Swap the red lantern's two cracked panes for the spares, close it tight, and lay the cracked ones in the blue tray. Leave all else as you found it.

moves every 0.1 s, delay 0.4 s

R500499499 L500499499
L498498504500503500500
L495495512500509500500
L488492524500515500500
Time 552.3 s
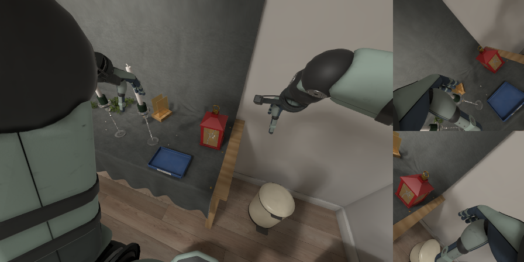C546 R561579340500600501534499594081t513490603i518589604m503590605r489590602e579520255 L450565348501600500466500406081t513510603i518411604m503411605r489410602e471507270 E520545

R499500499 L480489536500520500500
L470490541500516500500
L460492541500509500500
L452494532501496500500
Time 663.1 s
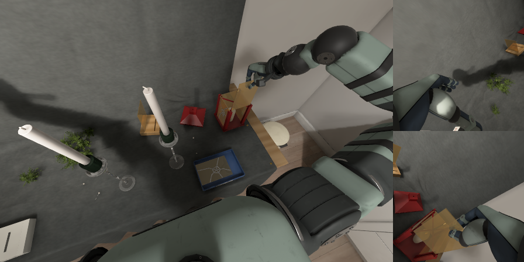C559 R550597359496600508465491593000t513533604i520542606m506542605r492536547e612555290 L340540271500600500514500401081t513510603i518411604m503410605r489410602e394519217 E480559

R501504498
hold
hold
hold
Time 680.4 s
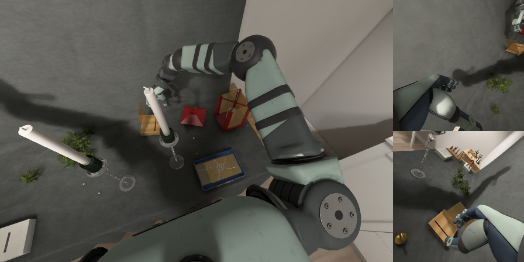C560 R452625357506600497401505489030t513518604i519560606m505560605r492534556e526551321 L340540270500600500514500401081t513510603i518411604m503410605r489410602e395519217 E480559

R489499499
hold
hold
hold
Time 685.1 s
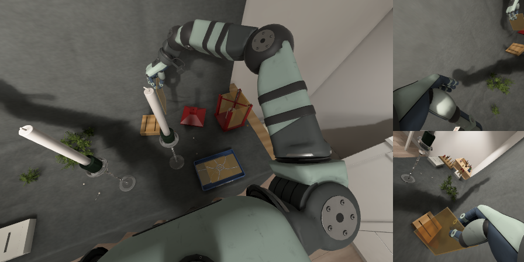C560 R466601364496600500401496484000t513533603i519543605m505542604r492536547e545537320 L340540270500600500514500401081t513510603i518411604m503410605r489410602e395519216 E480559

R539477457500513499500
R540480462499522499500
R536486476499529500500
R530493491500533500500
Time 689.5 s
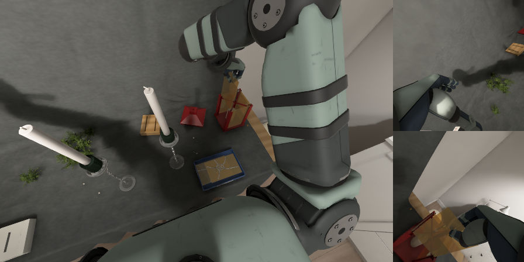C559 R534596365511599507591487539000t513533603i519543605m504542605r492536547e528517301 L340540271500600500514500401081t513510603i518411604m503410605r489410602e395519217 E480559

R502505499
R501505499
R501505499
R501505499
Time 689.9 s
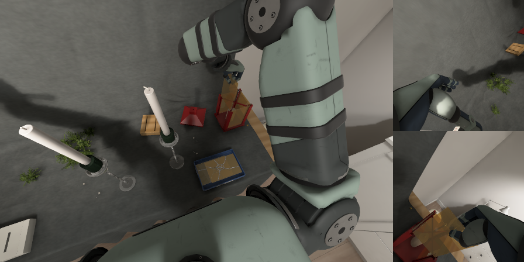C560 R534598365512599507591486539000t513533603i519542605m504542605r492536547e527518302 L340540271500600500514500401081t513510603i518411604m503410605r489410602e395519217 E480559

R501504499
R502502499
hold
hold
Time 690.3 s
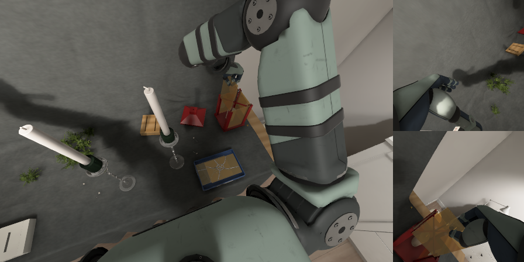C559 R534601365512599507591486539000t513533603i520542605m504542604r492536547e527519303 L340540271500600500514500401081t513510603i518411604m503410605r489410602e395519217 E480559

hold
R501508500
R501518500
R501526499
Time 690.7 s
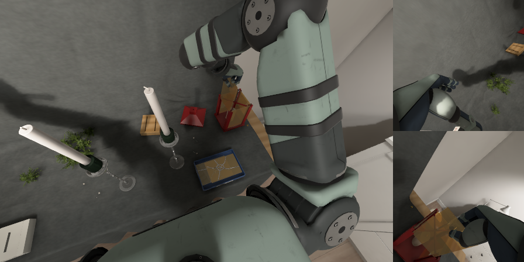C560 R534602365512599507591486538000t513533603i520542605m504542604r492536547e527520303 L340540271500600500514500401081t513510603i518411604m503410605r489410602e395519217 E480559

R502531499
R502533499
R501532499
R501532499
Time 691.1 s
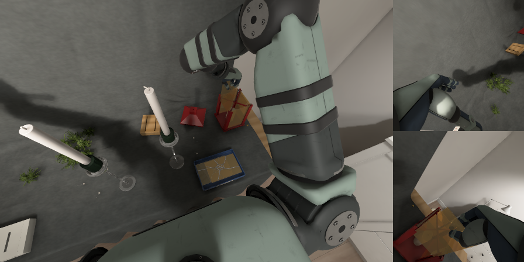C559 R534609365512599507591486539000t513533603i520542605m504542604r492536547e527523306 L340540271500600500514500401081t513510603i518411604m503410605r489410602e395519217 E480559

R502532499
R501528499
R501523499
R502517499
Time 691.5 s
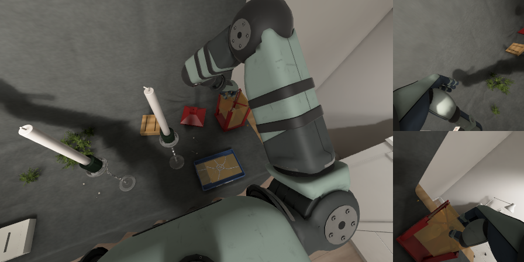C560 R534623365512599507591486538000t513533603i520542605m504542604r492536547e525531312 L340540271500600500514500401081t513510603i518411604m503410605r489410602e395519217 E480559

R502511499
R501505499
hold
hold
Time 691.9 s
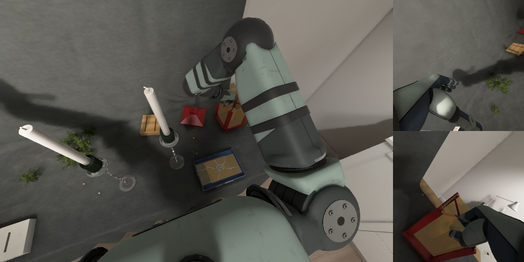C560 R534634365512599507591486538000t513532603i520542605m504542604r492536547e523539315 L340540271500600500514500401081t513510603i518411604m503410605r489410602e395519217 E480559

Rt502522490i496488493m500489493
Rt500508497i499496498m500496498
Rt500499500i499500500m500501500
R501497500500499500500i498501500
R501488500i499501500m500501500
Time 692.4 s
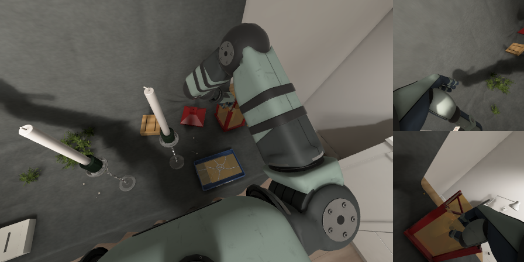C560 R534635365512599507591486538000t513533603i520542605m504542604r492536547e523540316 L340540271500600500514500401081t513510603i518411604m503410605r489410602e395519217 E480559

R501476500t500500499m500501500
R500463506500498500500t500498500i500503500m500503500
R499454515500495500500t500493500i500510500m500509500r500499502
R496449525499491501500t500490501i500513500m500512500r500499504
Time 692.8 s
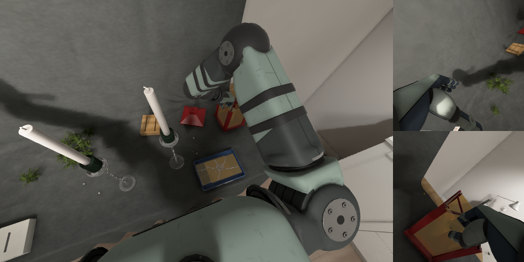C560 R534634365512599507591486539001t513530604i520544605m504543605r492536547e523538315 L340540271500600500514500401081t513510603i518411604m503410605r489410602e395519217 E480559

R493448533498488502500t500488500i500514500m501514500r500499504
R488449538498484502500t500488500i500512500m501513500r500499505
R482453538498479503500t500488500i500512500m501512500r500499504
R470467531497472503500t500488500i500511500m500512500r500499504
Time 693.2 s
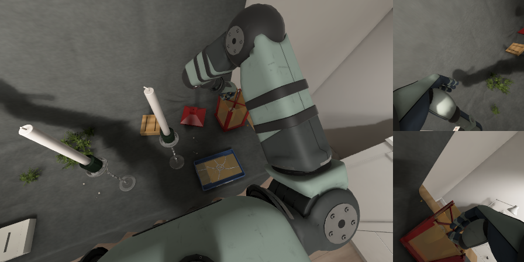C559 R533618370512599508589486544010t513526604i520549605m504549605r492535548e525528310 L340540271500600500514500401081t513510603i518411604m503410605r489410602e395519217 E480559

R461486521496467503500t500488500i500512500m500512500
R458514508497468503500t500492500
R462538496497472502500t500496500
R469554488497479502500
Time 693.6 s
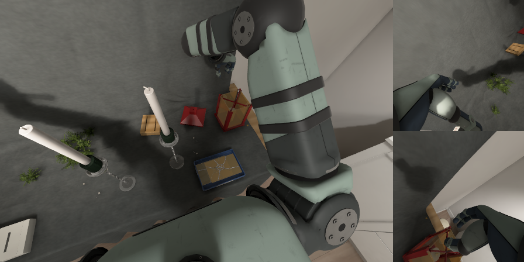C560 R525597386506600507574491567040t512513604i520565605m505565605r492534554e526524306 L340540271500600500514500401081t513510603i518411604m503410605r489410602e395519217 E480559

R477559484498485501500t500501500
R482560481499489501500
R484560480499491501500
R485557481499493501500
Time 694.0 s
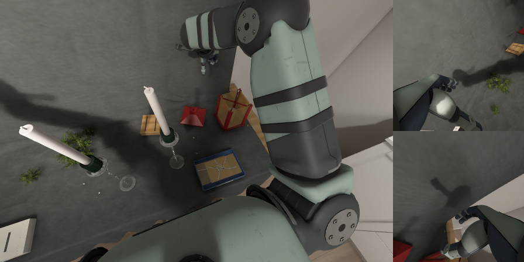C559 R508606388502600503538497592059t512503604i520575605m505575605r492534555e526526309 L340540271500600500514500401081t513510603i518411604m503410605r489410602e395519217 E480559

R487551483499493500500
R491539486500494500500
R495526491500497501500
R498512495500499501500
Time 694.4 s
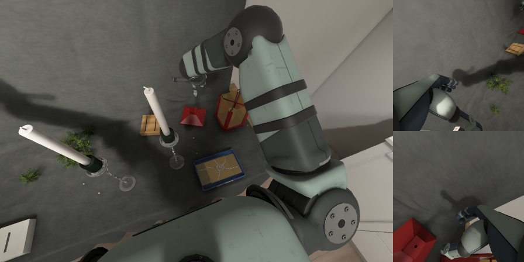C560 R499632380500600500523499597058t512504604i520575605m505575605r492534555e522537314 L340540271500600500514500401081t513510603i518411604m503410605r489410602e395519217 E480559

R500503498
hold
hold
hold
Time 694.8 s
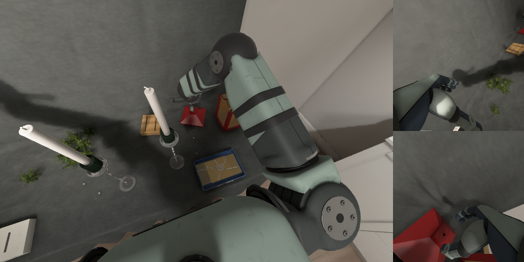C560 R495647376500600500516500599058t512504604i520575605m505575605r492534555e519545316 L340540271500600500514500401081t513510603i518411604m503410605r489410602e395519217 E480559

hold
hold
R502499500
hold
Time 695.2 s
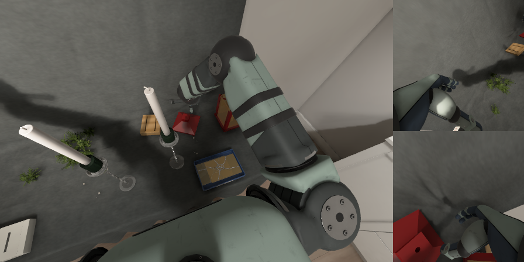C559 R495647376500600500516500599058t512504604i520575605m505575605r492534555e519545316 L340540271500600500514500401081t513510603i518411604m503410605r489410602e395519217 E480559

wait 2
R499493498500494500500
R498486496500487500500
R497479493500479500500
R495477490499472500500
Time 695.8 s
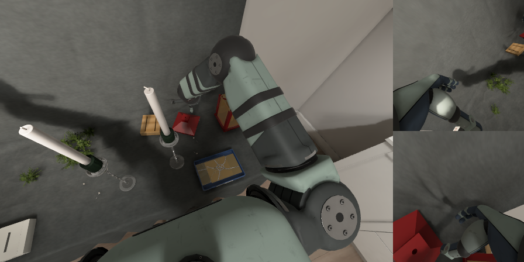C560 R495647376500600500516500599058t512504604i520575605m505575605r492534555e519545316 L340540271500600500514500401081t513510603i518411604m503410605r489410602e395519217 E480559

R494479489499467500500
R493484489500464501500
R493491489500463501500
R493498489499464501500
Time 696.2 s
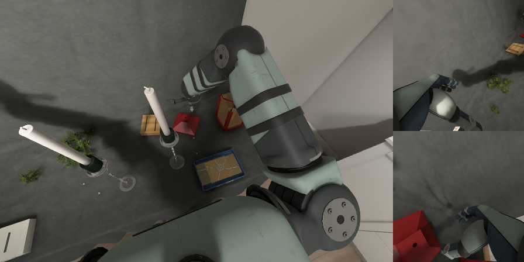C560 R493641374500600500493500600058t512504604i520575605m505575605r492534555e524536314 L340540271500600500514500401081t513510603i518411604m503410605r489410602e395519217 E480559

R493506489499464501500
R493514488500464500500
R494520489500466500500
R494523490499469501500
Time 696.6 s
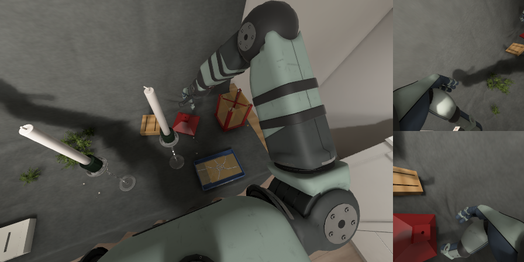C559 R490635369500600500443500582058t512504604i520575605m505575605r492534555e533532315 L340540271500600500514500401081t513510603i518411604m503410605r489410602e395519217 E480559

R496521492500477501500
R498516495500485500500
R500508497500492500500
hold
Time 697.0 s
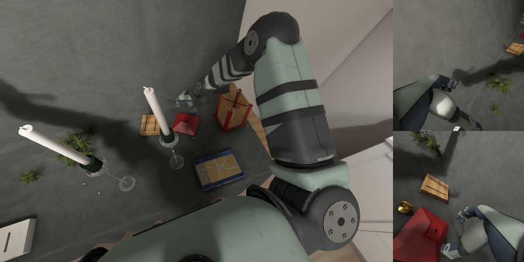C559 R486642365501600500410501544058t512504604i520575605m505575605r492534555e535541320 L340540271500600500514500401081t513510603i518411604m503410605r489410602e395519217 E480559

hold
hold
R500508499t500503500i500497500m500498500
R499518499t500507500i500494500m500495500
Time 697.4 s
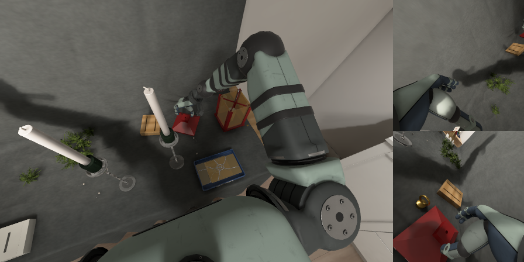C560 R485648363500600500403500525058t512504604i520575605m505575605r492534555e535546322 L340540270500600500514500401081t513510603i518411604m503410605r489410602e395519217 E480559

R500521499t500510500i500491500m500491500
R501517500t500511500i500489500m500489500
R501509499t500511500i500489500m500489500
Rt501500500i499500500m500500501
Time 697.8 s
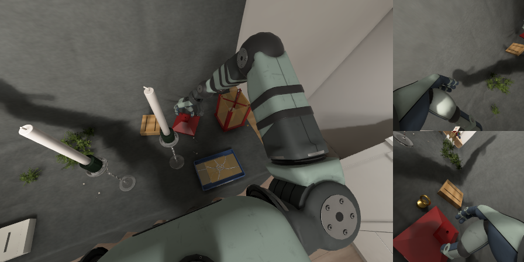C559 R485650363500600500403500525056t512505604i520573605m505574605r492534555e534549323 L340540271500600500514500401081t513510603i518411604m503410605r489410602e395519217 E480559

R500499499t501504500i499500500m500501500r500500499
Rt501510498i499497499m500498499r500500498
Rt501518496i499491498m500491497r500500497
Rm500492498
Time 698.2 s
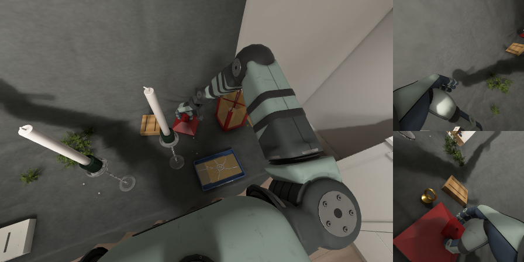C560 R485656363500600500403500525033t512516604i520562605m505562605r492534555e533553324 L340540270500600500514500401081t513510603i518411604m503410605r489410602e395519217 E480559

Ri500490498m500492498r500500498
Rt501515497r500500498
Rr500500498
Ri499491499r500500498
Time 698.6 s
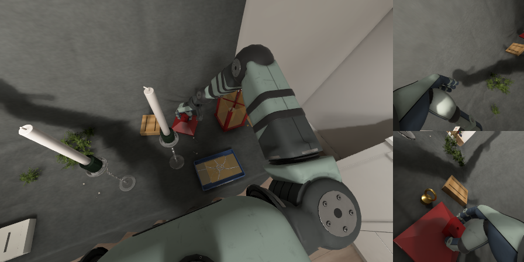C560 R484656363500600500403500525031t513518604i520562605m505562605r492534552e533553324 L340540271500600500514500401081t513510603i518411604m503410605r489410602e395519217 E480559

hold
R502498499t501516496r500500498
R502491499
R501482500
R501475500r500501499
R503471499500501500500
R506466499500502500500
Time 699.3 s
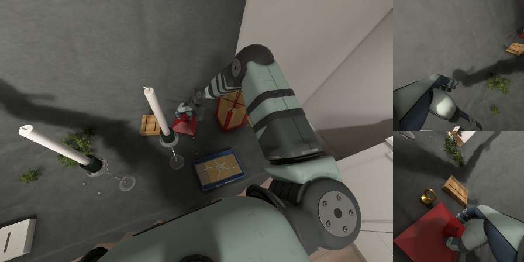C560 R485656363500600500403500525031t513518604i520562605m506562605r492534549e534552324 L340540270500600500514500401081t513510603i518411604m503410605r489410602e395519217 E480559

R509460500500503500500
R513451501500505500500t502516496r499501499
R516444502500507500500
R518440502500508500500
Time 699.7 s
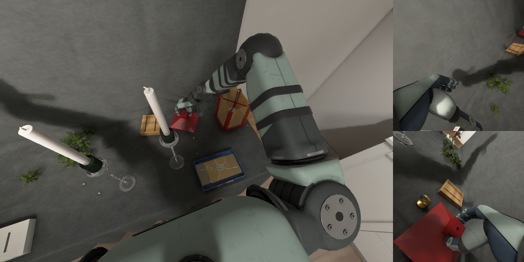C560 R485645363500600500403500526031t513518604i520562605m506562605r492535548e535542321 L340540270500600500514500401081t513510603i518411604m503410605r489410602e395519217 E480559

R520440502500508500500e521465475
R524442502500510500500
R529445502499513500500
R538452504499517500500
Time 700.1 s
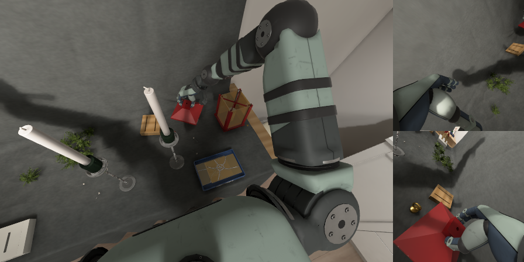C560 R490624364500600500406500534031t513518604i520562605m506562605r491535547e541525312 L340540270500600500514500401081t513510603i518411604m503410605r489410602e395519217 E480559

R547462505500520500500
R555478506500523500500
R560491506500526500500
R562498507500527500500
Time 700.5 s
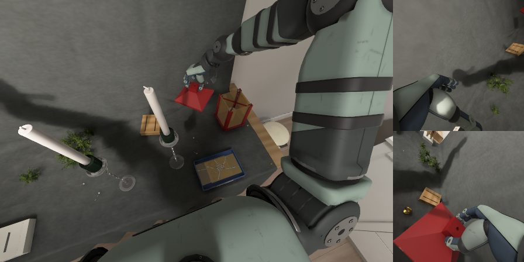C560 R501599365500600500413500550031t513518604i520562605m506562605r491536547e551512299 L340540271500600500514500401081t513510603i518411604m503410605r489410602e395519217 E480559

R559500507500526499500
R550503505500522499500
R537506503500516500500
R523510501500510500500
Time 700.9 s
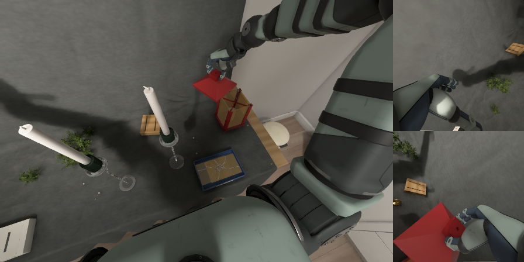C559 R525591368500600500436500577031t513518604i520562605m506562605r491536547e560507291 L340540271500600500514500401081t513510603i518411604m503410605r489410602e395519217 E480559

R511513500
R504509500
hold
hold
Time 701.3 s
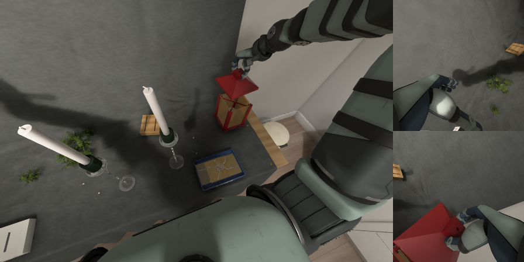C559 R544594370500600500461500592031t513518604i520562605m506562605r491536547e564507289 L340540271500600500514500401081t513510603i518411604m503410605r489410602e394520217 E480559

R501498499501501500500
hold
R501499499500500500500
hold
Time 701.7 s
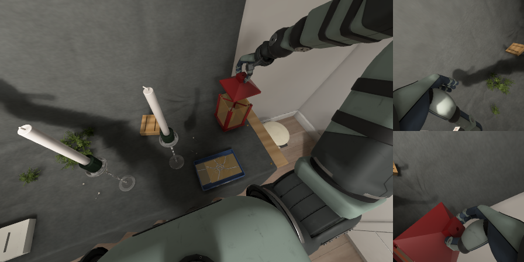C560 R545597370500600499463501593031t513518604i520562605m506562605r491536547e564508290 L340540271500600500514500401081t513510603i518411604m503410605r489410602e394520217 E480559

R501501499
R501506500499501501500
R502512500499502501500
R502517500499501501500
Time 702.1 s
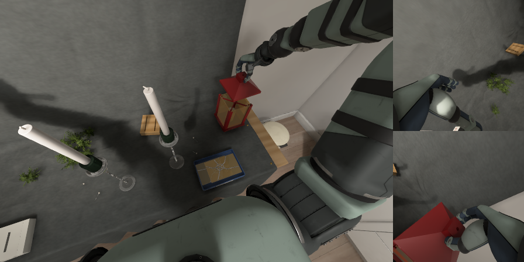C559 R545597370500600500464500593031t513518604i520562605m506562605r491536547e564508290 L340540271500600500514500401081t513510603i518411604m503410605r489410602e394520217 E480559

R501520500
R501519500
R501515500
R501508499
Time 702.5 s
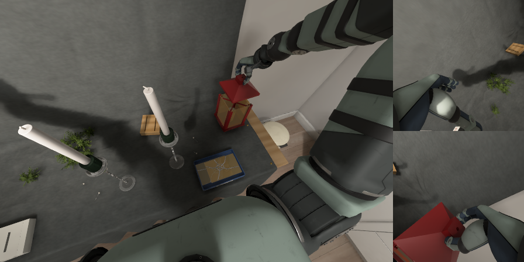C559 R546602371499600498465501594031t513518604i520562605m506562605r491536547e565510294 L340540271500600500514500401081t513510603i518411604m503410605r489410602e395520217 E480559

hold
hold
R501499500
hold
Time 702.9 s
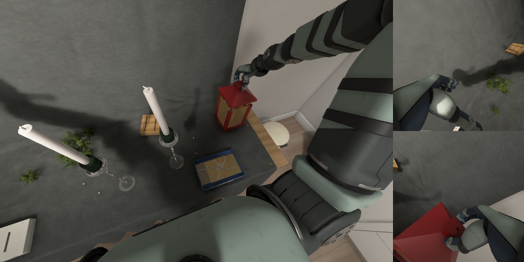C559 R546608371499600498465501594031t513518604i520561605m506562605r491536547e565512297 L340540271500600500514500401081t513510603i518411604m503410605r489410602e394520217 E480559

R500501500
R500504500
R501505500
R501506500
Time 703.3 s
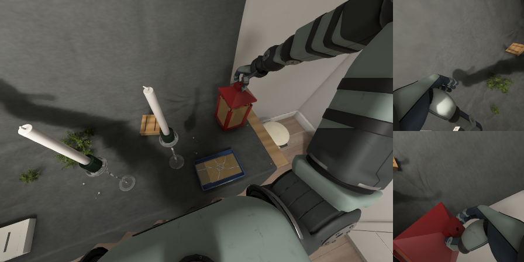C559 R546608371499600498465501594031t513518604i520561605m506562605r491536547e565512297 L340540271500600500514500401081t513510603i518411604m503410605r489410602e394520217 E480559

R501506500
R501505500
R501505500m499495499r500501500
R500506500
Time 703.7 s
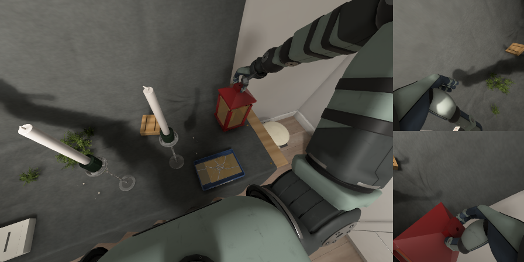C559 R546611371499600498465501594031t513518604i520561605m506561605r491536547e565513299 L340540271500600500514500401081t513510603i518411604m503410605r489410602e394520217 E480559

R500506500
R501505500
R501505500
R501505500
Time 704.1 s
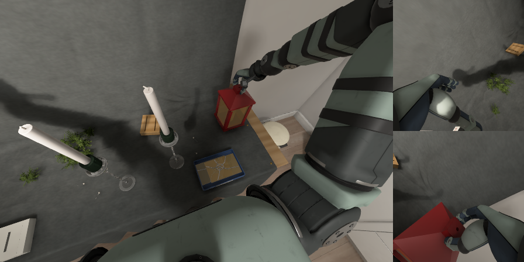C559 R546613371499600498465501594031t513518604i520561605m505561605r491536547e565515300 L340540271500600500514500401081t513510603i518411604m503410605r489410602e394520217 E480559

R500505500
R501506500
R501504500
hold
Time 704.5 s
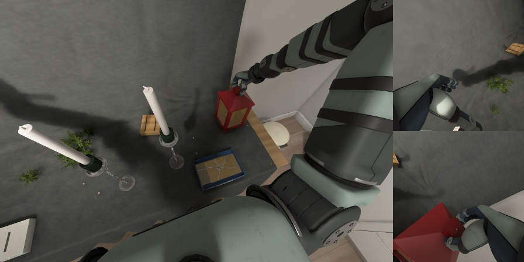C559 R546615371499600498465501594031t514518604i520561605m505561605r491536547e565516302 L340540271500600500514500401081t513510603i518411604m503410605r489410602e394520217 E480559

R501499500
hold
hold
hold
hold
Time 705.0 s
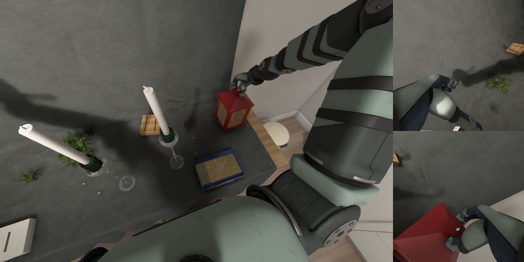C559 R546617371499600499465501594031t513517604i520561605m505561605r491536547e565517303 L340540271500600500514500401081t513510603i518411604m503410605r489410602e394520218 E480559

hold
R501500500t501509498i499496499m500497499
Rt500501500i500500501m500499500
Rt500499500i500501500m500501500
R501500500500499500500
R501499499t500500499i500501500m500502500
R501498499t500500499i500502500m500502500
R501489499t500496500i500505500m500505500
R498482498500498500500t500492500i500508499m500508500r500499504
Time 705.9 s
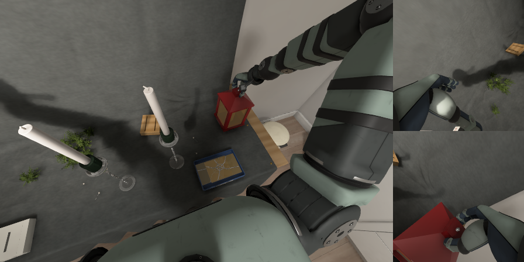C559 R546617371499600498464501593035t513515604i520562606m505562605r491536547e565517302 L340540271500600500514500401081t513510603i518411604m503410605r489410602e395520217 E480559

R486484493500490500500t500487500i500511499m500511500
R472493488500481500500t500488500i500512500m500512500r500499504
R461509484500474500500t500492500i500508500m500508500r500499504
R455524482500469500500t500497500r501499504
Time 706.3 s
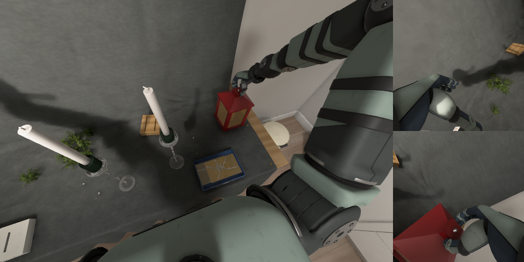C560 R545613371499600498463501593043t513512604i520567605m505567605r491536548e565514300 L340540271500600500514500401081t513510603i518411604m503410605r489410602e394520217 E480559

R452531481500467500500
R451532481500467501500r500499502
R451532479500467501500
R452531479501467501500
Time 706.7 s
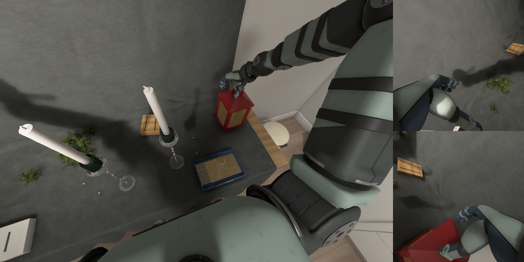C559 R529616365500600498433501574065t513500604i520578605m505578605r491535553e562516303 L340540271500600500514500401081t513510603i518411604m503410605r489410602e394520217 E480559

R452531480501467501500
R452531480500467500500
R452531480500468500500
R453531481500468501500
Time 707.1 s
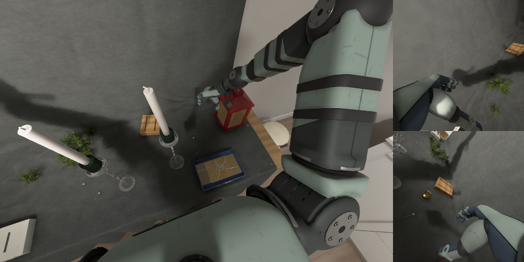C560 R508630356501600499405501533065t513500604i520578605m505578605r491534555e552527314 L340540271500600500514500401081t513510603i518411604m503410605r489410602e395519217 E480559

R456529482500470501500
R461526483500473501500
R470519487500480501500
R481512491500486501500
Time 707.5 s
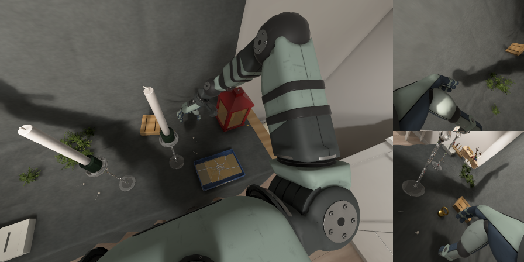C560 R487644348501600500401501484065t513500604i520578605m505578605r491534555e536541321 L340540271500600500514500401081t513510603i518411604m503410605r489410602e395519217 E480559

R492505496
R499501498
R501499499501500500500
hold
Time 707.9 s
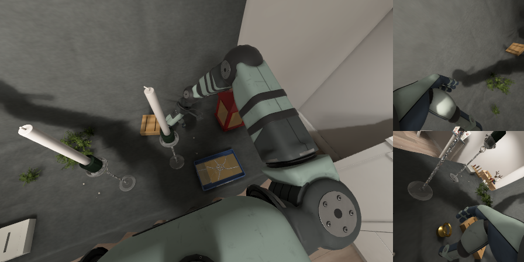C560 R473653342501600500411500454065t513500604i520578605m505578605r491534555e525554322 L340540270500600500514500401081t513510603i518411604m503410605r489410602e395519217 E480559

hold
R501510500t500504500i500497500m500498500
R501519500t500507500i500494500m500495500
R501523500t500511500i500491500m500491500
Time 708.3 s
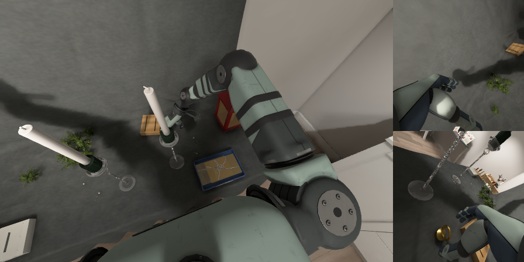C560 R472653342500600500412501452065t513500604i520578605m505578605r491534555e524555322 L340540271500600500514500401081t513510603i518411604m503410605r489410602e395519217 E480559

R501521500t499512500i500489500m500489500
R501520499t499512500i500489500m500489500
R501516499t500511500i500488500m500489500
R501509499t500509500i500489500m500489500
